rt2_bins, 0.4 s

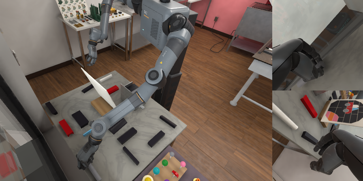R 489 -255 158, 53 -20 -82, 1 97 -23, 27, tips 17 25 123, 26 69 125, 6 69 125, -13 40 67. L 706 430 30, 0 22 -98, -96 -27 -6, 14, tips 16 -32 124, 25 -62 125, 6 -63 124, -13 -41 60. Base. Camera 681 800 854, -38 -62 -69, -88 47 6

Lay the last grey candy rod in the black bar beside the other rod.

0 128 128 128 128 128 128 181 128 128 128 128 128 128 128 128 128 128 128 128 105 122 139 129 128 78 254 128 128 128 128 128 128 128 128 128 128 128 127 128 128 128
